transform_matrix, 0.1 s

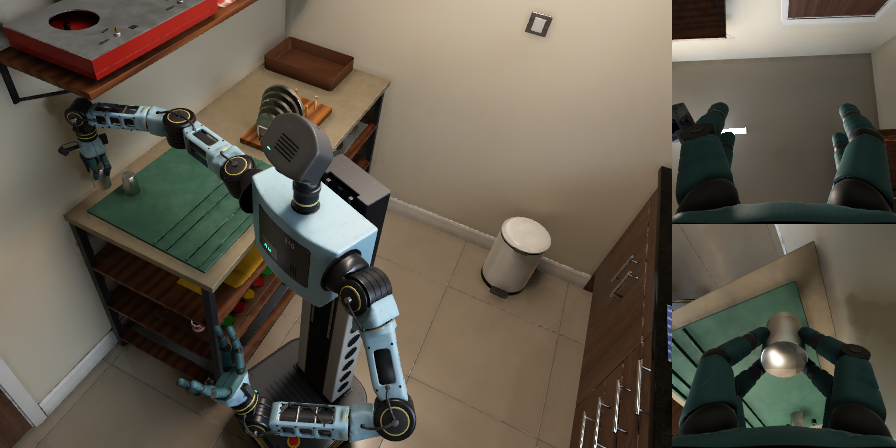R 285 -749 1010, 0 0 -100, 0 -100 0, 28, tips 19 -22 131, 19 22 131, -19 22 131, -19 -23 131. L 411 133 1190, 23 -45 86, 90 43 -2, 112, tips 19 66 131, 19 -66 131, -19 -66 131, -19 66 131. Base. Camera 625 627 2128, -51 -47 -72, -74 66 10
right matrix: 1.000 0.001 0.004 0.285 0.001 -1.000 -0.002 -0.749 0.004 0.002 -1.000 1.010; gripper: 0.028; thumb: 0.019 -0.022 0.131; index: 0.019 0.022 0.131; middle: -0.019 0.022 0.131; ring: -0.019 -0.023 0.131
left matrix: 0.366 0.901 0.233 0.411 -0.783 0.434 -0.446 0.133 -0.503 -0.019 0.864 1.190; gripper: 0.112; thumb: 0.019 0.066 0.131; index: 0.019 -0.066 0.131; middle: -0.019 -0.066 0.131; ring: -0.019 0.066 0.131
base: 0.000 0.000 0.000

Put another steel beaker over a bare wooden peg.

right matrix: 1.000 0.000 0.003 0.285 0.000 -1.000 0.002 -0.749 0.003 -0.002 -1.000 1.018; gripper: 0.013; thumb: 0.019 -0.012 0.127; index: 0.019 0.007 0.125; middle: -0.019 0.006 0.125; ring: -0.019 -0.007 0.125
left matrix: 0.367 0.901 0.232 0.412 -0.783 0.434 -0.446 0.132 -0.502 -0.018 0.864 1.190
